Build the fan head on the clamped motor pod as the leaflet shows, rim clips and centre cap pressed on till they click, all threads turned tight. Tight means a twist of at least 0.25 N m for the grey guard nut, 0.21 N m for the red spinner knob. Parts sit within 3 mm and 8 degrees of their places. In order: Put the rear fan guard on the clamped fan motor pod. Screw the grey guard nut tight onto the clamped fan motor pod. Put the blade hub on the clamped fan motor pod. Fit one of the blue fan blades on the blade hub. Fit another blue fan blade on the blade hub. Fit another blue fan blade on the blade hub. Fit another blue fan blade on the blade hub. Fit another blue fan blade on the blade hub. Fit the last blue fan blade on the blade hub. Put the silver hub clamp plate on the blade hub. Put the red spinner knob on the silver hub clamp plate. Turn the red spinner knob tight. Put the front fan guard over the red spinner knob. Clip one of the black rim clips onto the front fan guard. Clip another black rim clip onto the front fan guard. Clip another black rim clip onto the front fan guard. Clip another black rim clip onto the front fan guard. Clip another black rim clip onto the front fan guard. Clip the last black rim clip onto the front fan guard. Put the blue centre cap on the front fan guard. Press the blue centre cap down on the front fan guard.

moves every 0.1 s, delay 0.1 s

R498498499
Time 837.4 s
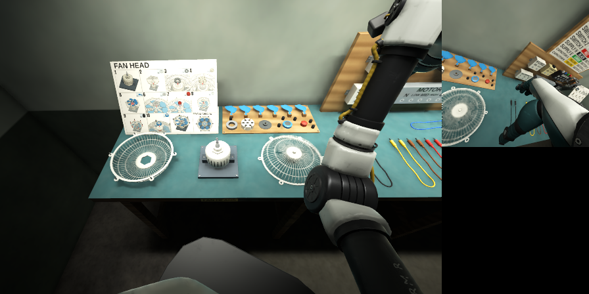C551 R588570346500600500543500590096t515488623i521606624m504606625r487607622l472604602e549584289 E525548

E490500
E465499
E432497
E401495
E384495
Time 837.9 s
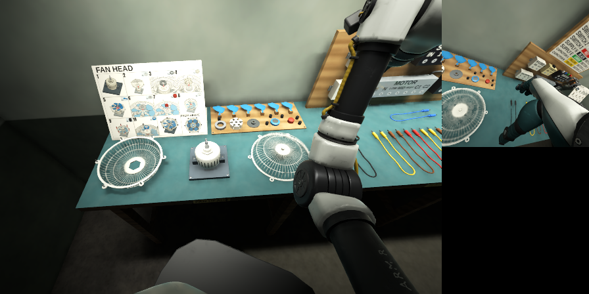C551 R567570360500600500527500596096t515488623i521606624m504606625r487607622l472604602e538584297 E516547

E384495
E404496
E437497
hold
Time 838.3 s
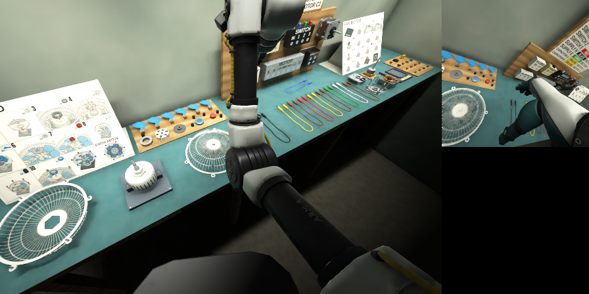C550 R503570379500600500482500598096t515488623i521606624m504606625r487607622l472604602e505585309 E489546

hold
hold
hold
hold
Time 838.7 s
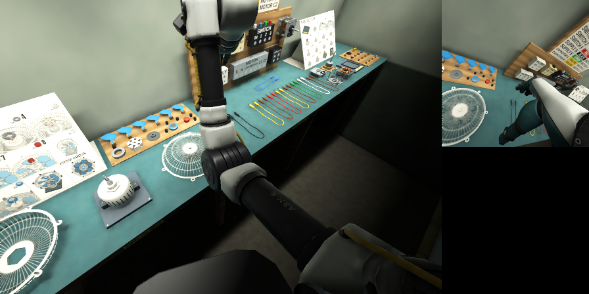C549 R492571379500600500475500597096t515488623i521606624m504606625r487607622l472604602e499585310 E485546

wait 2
R499494499e501496500
R499487499e502489499
R500478498501500500500e502480498
R500473497e503474498
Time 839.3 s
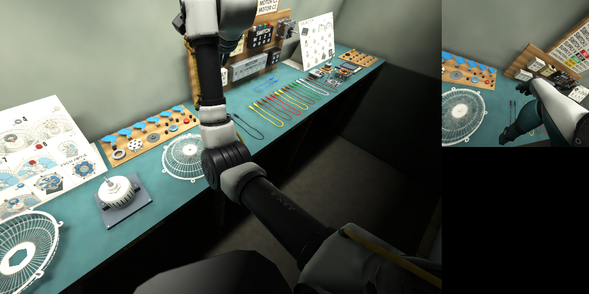C549 R492570380500600500475500597096t515488623i521606624m504606625r487607622l472604602e499584311 E485546

R499469498e503471499
R499473499e503473499
R499476499e503475499
R499479499e502478498
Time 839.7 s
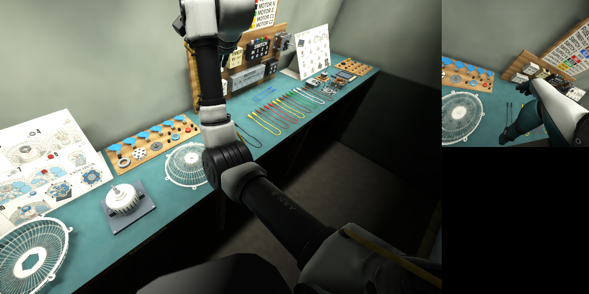C547 R491569383500600500475500597096t515488623i521606624m504606625r487607622l472604602e499583313 E485546

R499479499e502479498
R499479499e502479498
R499479499e502479498
R499479499e502479498
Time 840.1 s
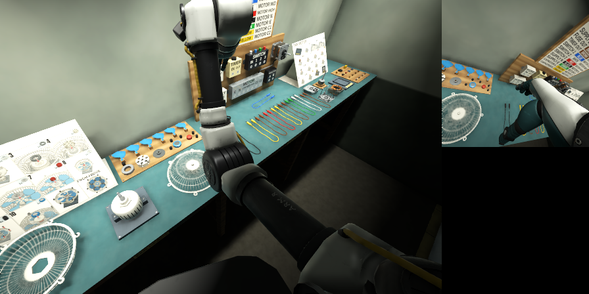C547 R490570384500600501475499597096t515488623i521606624m504606625r487607622l472604602e499583314 E485546

R500483499e502481498
R500489499e502487497
Re501495498
R499499498
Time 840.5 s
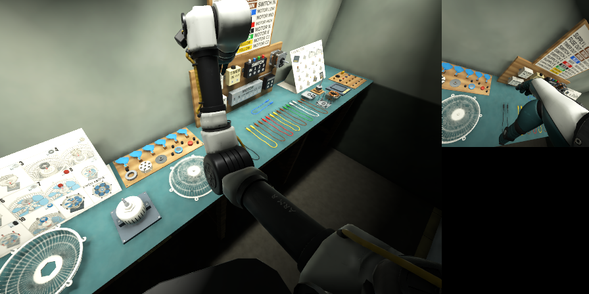C546 R490573385500600501475499597096t515488623i521606624m504606625r487607622l472604602e499585314 E485546

hold
R499497498500500500500
hold
hold
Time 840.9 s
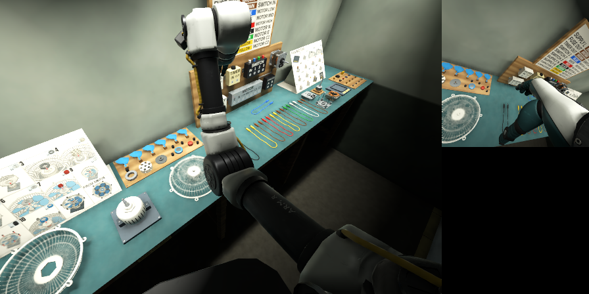C546 R490573385500600500475500597096t515488623i521606624m504606625r487607622l472604602e499585313 E485546

B498502506
B493505516
B488508529
B483511541
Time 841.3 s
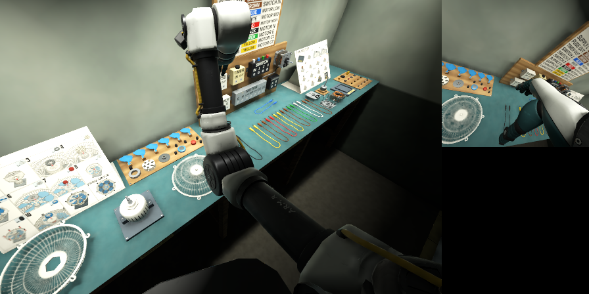C546 R490573385500600500475500597096t515488623i521606624m504606625r487607622l472604602e498585312 E485546

B478514552
B473517562
B470519570
B468519575
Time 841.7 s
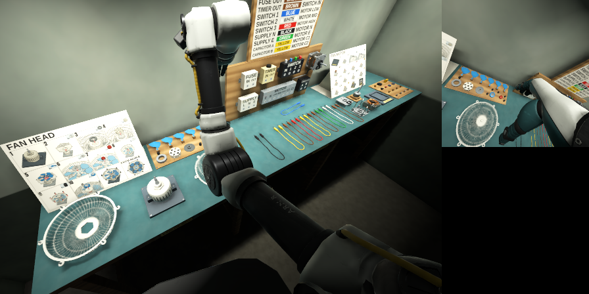C546 R490572385500600500475500597096t515488623i521606624m504606625r487607622l472604602e499585313 E485546

R500498500 B466520579
B466521579
B467521579
B469519575
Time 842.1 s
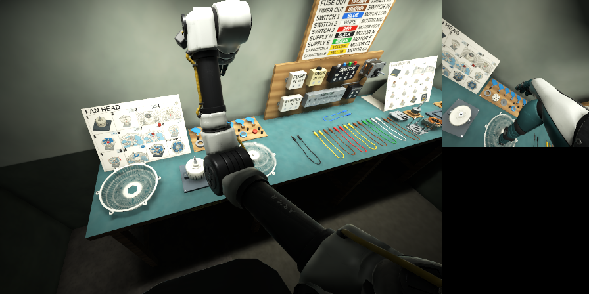C546 R491572385500600500475500597096t515488623i521606624m504606625r487607622l472604602e500585314 E485546

B471518569
B473517562
B477514553
B483511542
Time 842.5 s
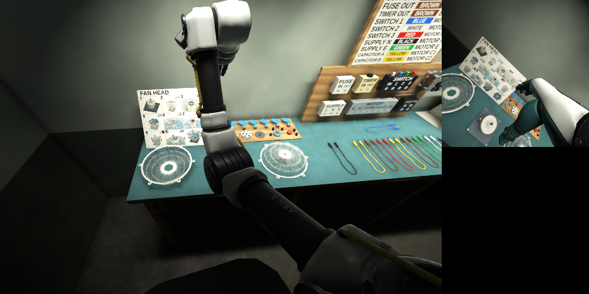C546 R491572386500600500475500597096t515488623i521606624m504606625r487607622l472604602e500585314 E485546

B488508530
B493505517
hold
hold
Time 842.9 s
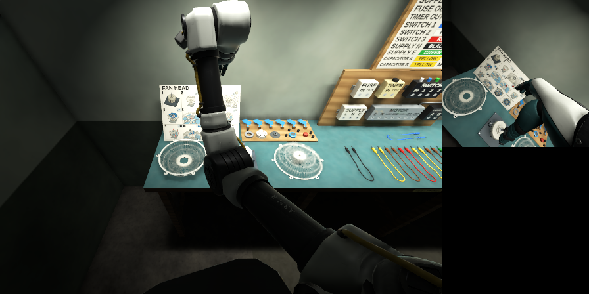C546 R490572386500600500475500597096t515488623i521606624m504606625r487607622l472604602e500585314 E485546

hold
hold
hold
hold
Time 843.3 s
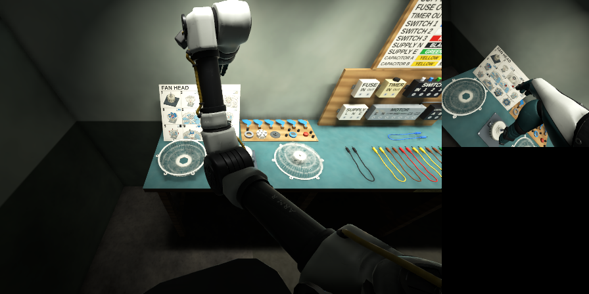C546 R490573385500600500475500597096t515488623i521606624m504606625r487607622l472604602e499585313 E485546

hold
hold
hold
hold
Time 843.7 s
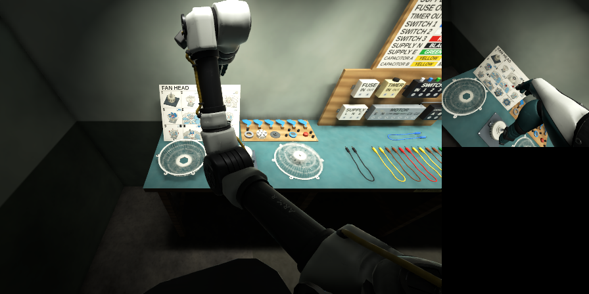C546 R490573385500600500475500597096t515488623i521606624m504606625r487607622l472604602e499585314 E485546

Rr500499500
Ri501500500m501500500r500482501l500495503
Ri502500500r501452490l503467506
Ri502500500m502500500r502438461l507440489
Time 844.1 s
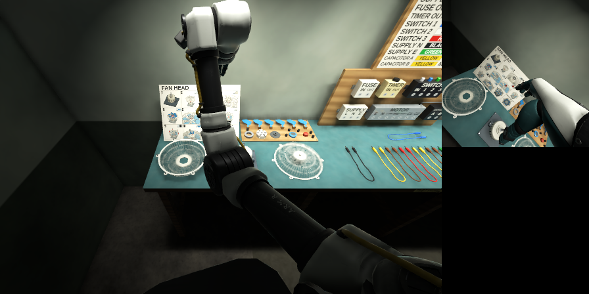C546 R490572385500600500475500597096t515488623i522605624m505606625r488584622l473594607e499585314 E485546

Rr502456449l507443460
Rl502471455
Rr501498481
Rl501501489
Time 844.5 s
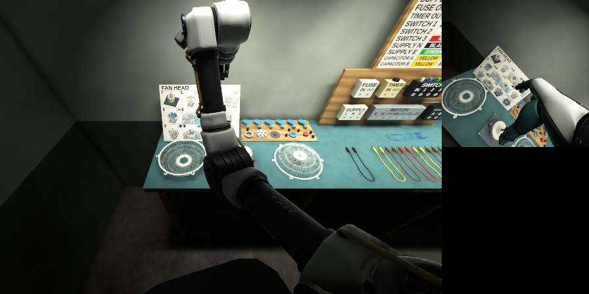C546 R490572385500600500475500597096t515488623i523606624m506606625r490540571l478539564e499585314 E485546

Rt500504501i501494501m500495500r500500495l501500495
R499497498503497501500t500512501i501485501m500488500
R498498497506493503500i500486501m500488500
R498517497508487505500t500513500i500489500m500488500
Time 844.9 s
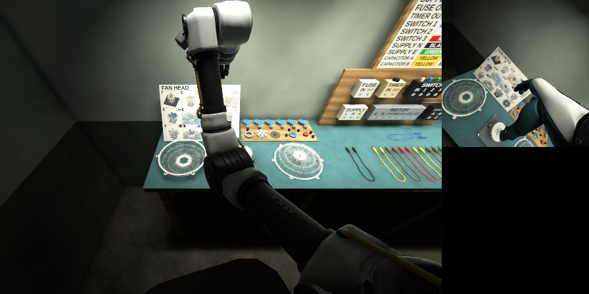C546 R490572385498600504470495595081t515498624i524592626m506596625r490540566l479539560e500587313 E485546

R497540496509483506500t500512500i500489500m500488500
R496556496509482507500t500513500i500489500m500488500
R495558495508483507500t500513500i500489500m500488500
R495559494507484506500t500512500i500488500m500488500
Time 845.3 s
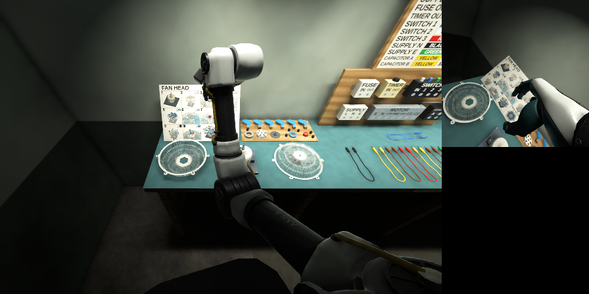C546 R488592385487598514450481584053t515513624i524579626m506582625r490540566l479539559e507606304 E485546

R495559494507485505500t500510500i500495500m500488500
R494559493507486506500t500508500i500494500m500495500
R495560493507487506500t500502500m500496500
R495559493506487506500t500503500
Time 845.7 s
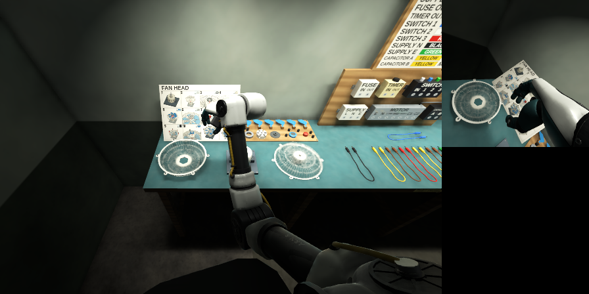C546 R486617383476595520436469570033t515523624i524571626m506572625r490540566l479539559e518621291 E485546

R495559493506487506500t500506499i499496499m500495499
R494559493507488506500t500502500i500499500m500499500
R494559493507489506500
R492556494507490507500
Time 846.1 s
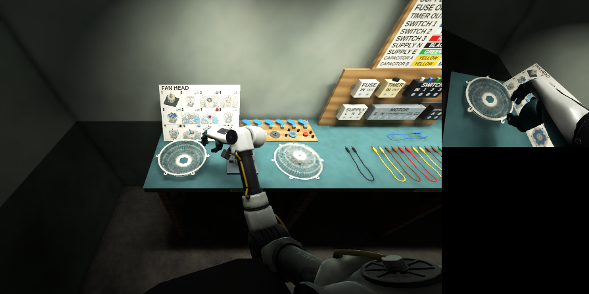C546 R483641381465591523428458555028t515526624i524569626m506569625r490540566l479539559e528628282 E485546

R490552496507490507500
R491539499506493505500t500499500
R492525502504496503500
R494512502
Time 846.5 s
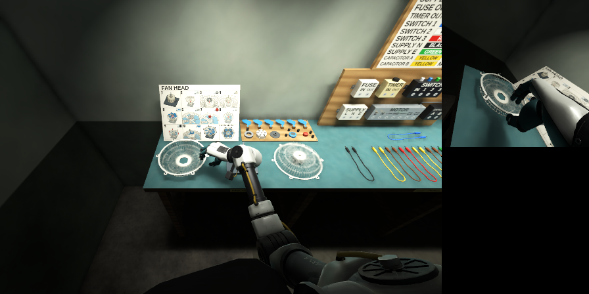C546 R479658381456586526426449544029t515524624i524569626m506569625r490540566l479539559e531629281 E485546

R496505500
hold
hold
hold
hold
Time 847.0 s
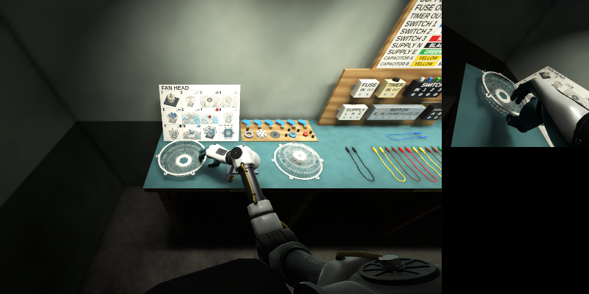C546 R479660381456586526426449543030t515524624i524569626m506569625r490540566l479539559e531629281 E485546

hold
hold
R499498499500499500500
hold
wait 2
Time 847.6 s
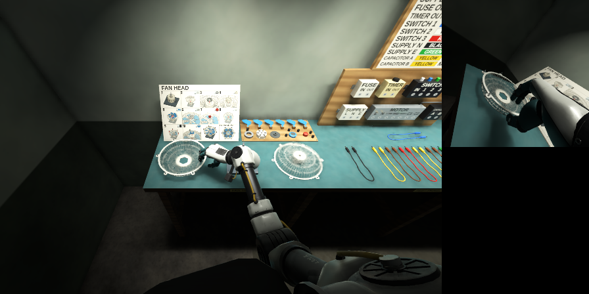C546 R479660381455586526426449543030t515524624i524569626m506569625r490540566l479539559e531629282 E485546

hold
hold
R499497498
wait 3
R494507501
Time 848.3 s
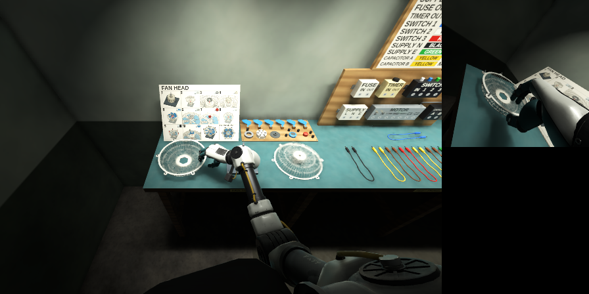C546 R479660381455586526426449543030t515524624i524569626m506569625r490540566l479539559e531629282 E485546

R489515504500501500500
R487520506
R488518506
R491515504
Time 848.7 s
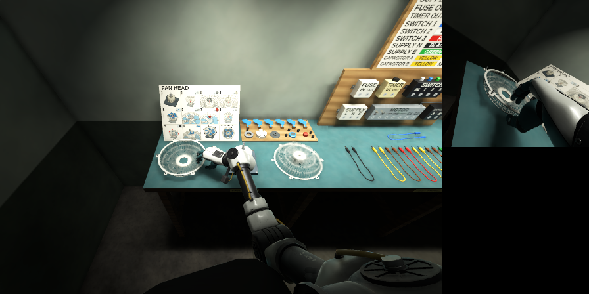C546 R474667383456586526426449543030t515524624i524569626m506569625r490540566l479539559e528627285 E485546

R493510503
R496505501
hold
hold
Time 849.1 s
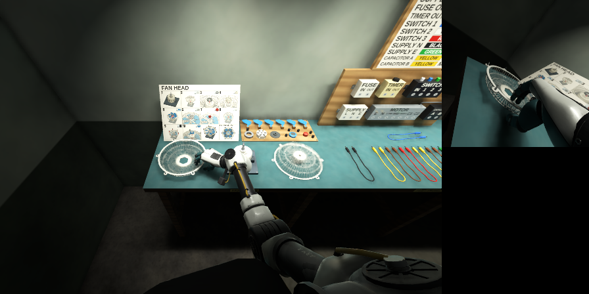C546 R473671384456586526426449543030t515524624i524569626m506569625r490540566l479539559e527626286 E485546

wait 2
Rt500505500i500494500m500495500
hold
Ri500494500m500495500
Rt500504500i500494500m500495500
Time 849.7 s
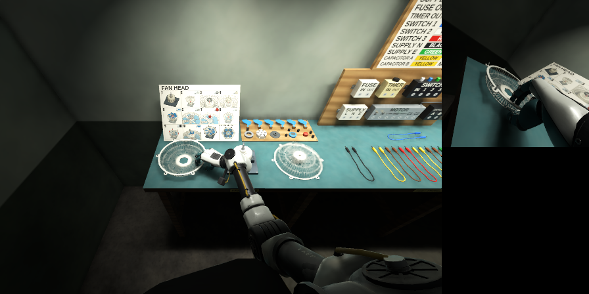C546 R473671384456586526426449543020t515529624i524563626m506564625r490540566l479539559e526626286 E485546

Rt500504500i500494500m500495500
Rt500504500i500493500m500495500
Rt500504500i500493500m500495500
Rt500504500i500493500m500495500
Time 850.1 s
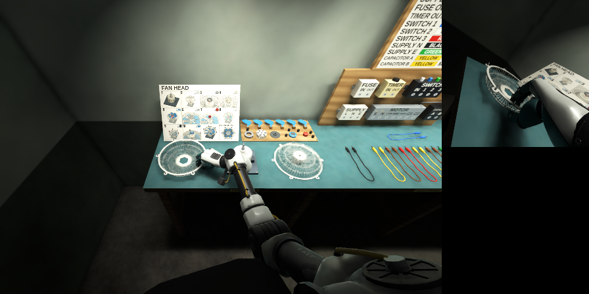C546 R473671384456586526426449543009t515533624i524556626m506558626r490540566l479539559e526626286 E485546

Rt500504500i500495499m500495500
Rt500504500m500494500
Rt500505500
Rt500508498i498494498m500497498
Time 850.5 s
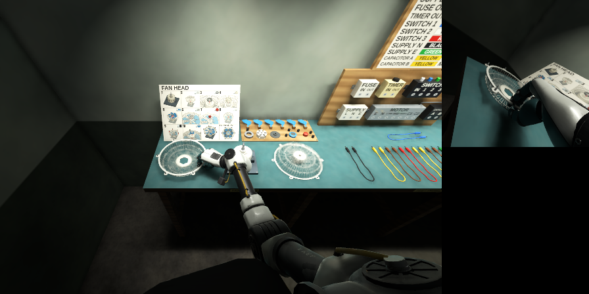C546 R473671384456586526426449543000t515537625i524552626m506552626r490540566l479539559e526626286 E485546

Rt502522490i496486494m499491493r500500498l500500498
Rt503528486i495483493m499488492r500500497l501500497
Rr500500497
Rt504529485i494483492m499487492r500500497l501501497
Rt503525488i496484493m499489494r500500497
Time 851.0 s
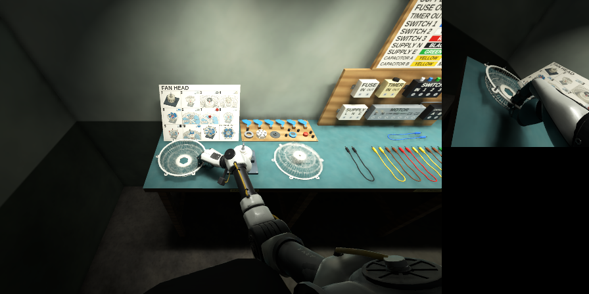C546 R473671384456586526426449544000t515539624i523551626m506552624r490540563l479539557e526626286 E485546

Rl500500498
Rt504529485i494483492m497488493r500500497l500500498
R499497499t504526488i496485493m499489493l500500498
Rr500501497l500501498
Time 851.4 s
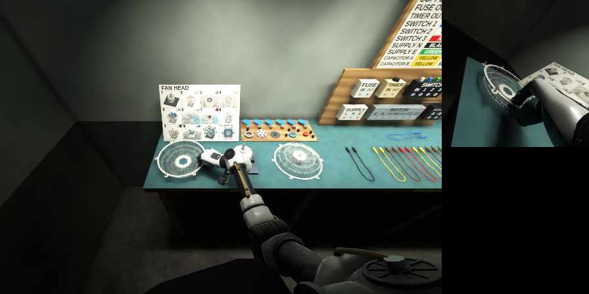C546 R473671384456586526426449544000t515539623i523550626m509551624r490540559l479540554e526626286 E485546

Rt504528486m496489493l500501498
Rt505532483i492486493m496486491
Rt506526488i494490495m498486492r500501499
Ri494490495l502497502
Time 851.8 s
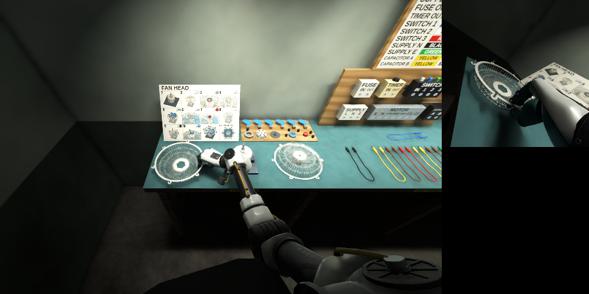C546 R472670384456586526426449544000t512539623i526548625m504553625r490541557l478541552e526626286 E485546

hold
Rl502498502
Rm496488493
hold
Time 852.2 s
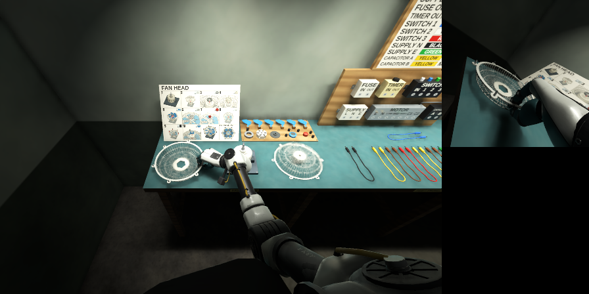C546 R472670384456586526426449544000t513540623i524549625m509552624r490541557l480538553e526626286 E485546

Rt508524489
hold
hold
hold
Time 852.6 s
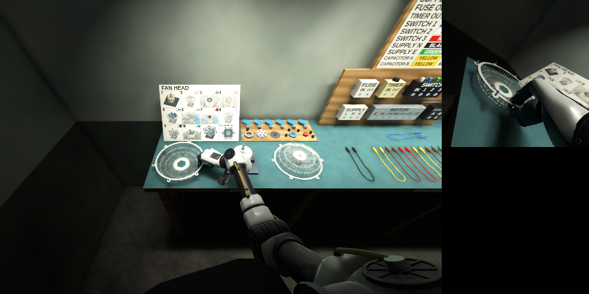C546 R472670384456586526426449543000t511540623i524549625m505553625r490541557l480538553e526626286 E485546

hold
R500486499
R500474499
R501463498501501500500
R505460497501503500500
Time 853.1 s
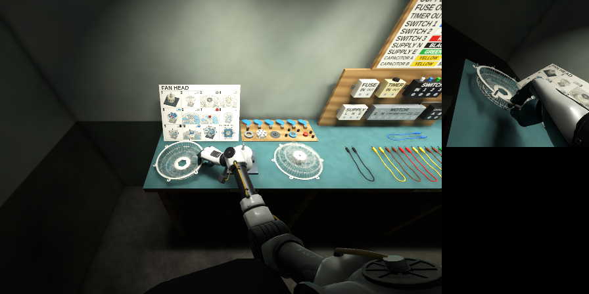C546 R473664384456586526426449544000t511540623i524550625m505553625r490541557l480538553e526627285 E485546

R518461496500506501500
R533465496500509502500
R543470496501509502500
R546473497501507502500
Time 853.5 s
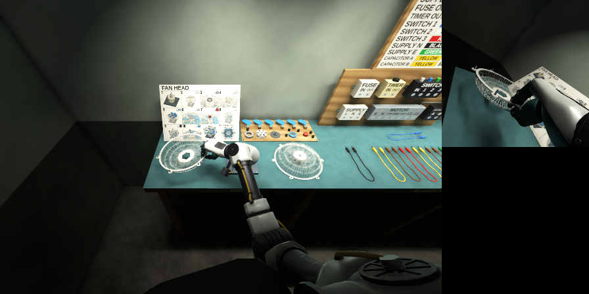C546 R483650383458585531431448550000t511540623i524550625m505553625r490541557l480538553e534630279 E485546

R546475497501506502500
R546477497501506502500
R546478497501505502500
R547479496501505502500
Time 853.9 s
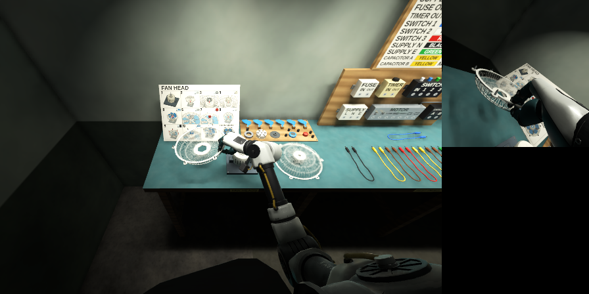C546 R502640382459584535437446556000t511540623i524550625m505553625r490541557l480538553e552629276 E485546

R548479497501504501500
R549480497501504501500
R549481497501504501500
R548483496500503501500
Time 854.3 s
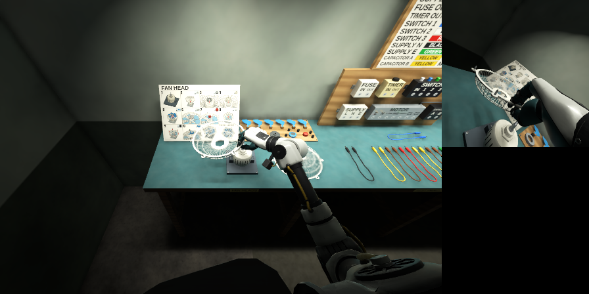C546 R522633382460583538441445559000t511540623i524550625m504553625r490541557l480538553e576621273 E485546

R549485496500502501500
R547489496501502502500
R532497497501501502500
R517503498
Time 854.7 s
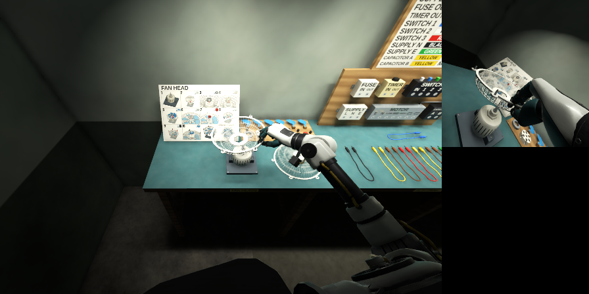C546 R541628380460583540444444561000t511540623i524550625m504553625r490541557l480538553e597604270 E485546

R505504499501499501500
R501502500
hold
hold
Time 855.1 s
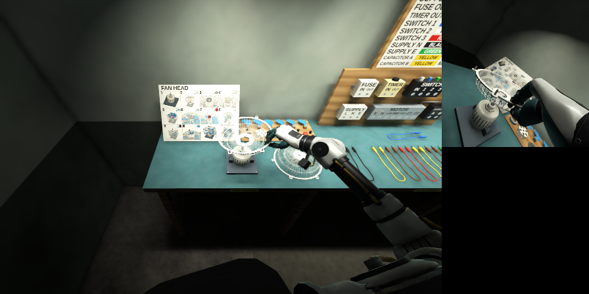C546 R544630380459582540444443560000t511540623i524550625m504553625r490541557l480538553e599603270 E485546

R499498499
hold
hold
hold
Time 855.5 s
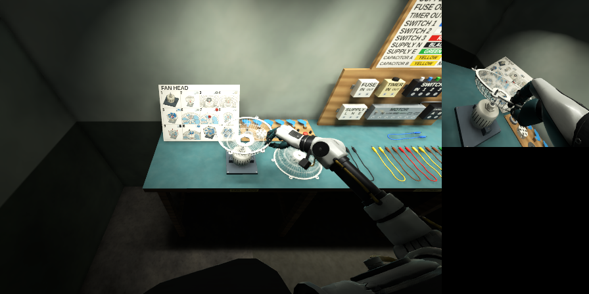C546 R544630380459582540444443560000t511540623i524550625m504553625r490541557l480538553e599603270 E485546

hold
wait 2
R497498499
hold
hold
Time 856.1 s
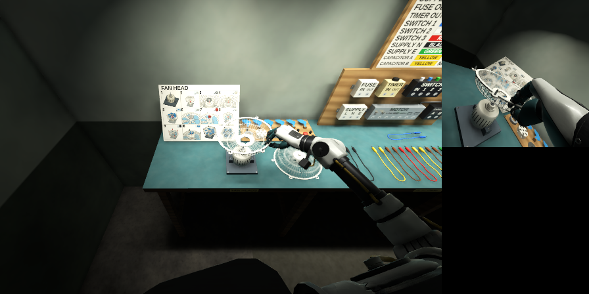C546 R544630380459582540444443560000t511540623i524550625m504553625r490541557l480538553e598603270 E485546

hold
R499499500501500503500
R499500500501499505500
R500502500501499506500
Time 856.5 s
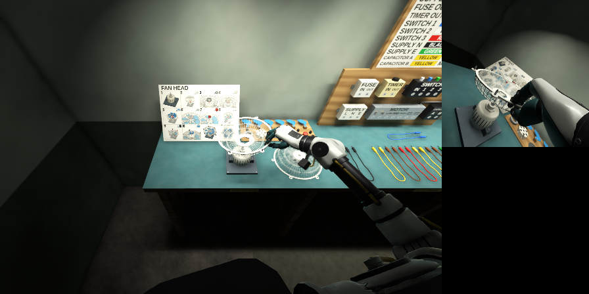C546 R544630380457581540445441559000t511540623i524550625m504553625r490541557l480538553e599603270 E485546

R500504500501498507500
R500508500501498507500
R499511500501499505500
R498515499501500503500
